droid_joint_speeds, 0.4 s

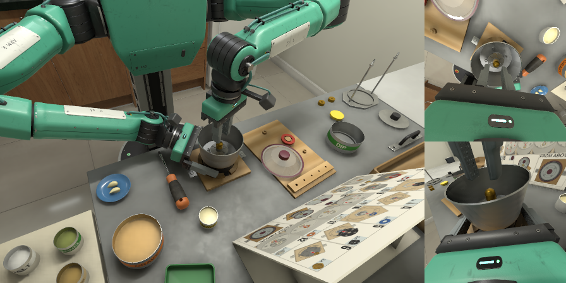R joints 91 38 -120 123 -25 -38 -68, 559 1 38, 63 73 -26, 76 -65 -1, 110. L joints 105 18 -97 95 104 -86 -81, 558 3 126, 0 0 -100, 39 -92 0, 27. Torso joints 541. Base. Camera 906 -230 550, -58 35 -74, 46 89 6

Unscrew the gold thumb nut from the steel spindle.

[0.00, 0.00, 0.00, 0.00, 0.00, 0.00, 0.00, 0.00, 0.11, -0.01, -0.14, 0.00, 0.10, 0.12, 2.00, 0.75, 0.002, 0.000, 0.000, 0.000]
